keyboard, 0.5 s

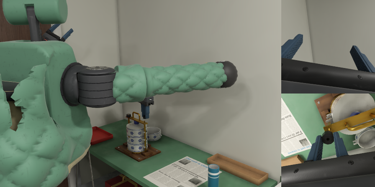R 7 575 1618, 0 100 0, -52 0 85, 26. L -443 87 1805, 65 -60 47, 73 32 -60, 110. Camera 819, -1 27 96, 100 3 0

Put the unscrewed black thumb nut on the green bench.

R> d39 f25 s13 e18 x26
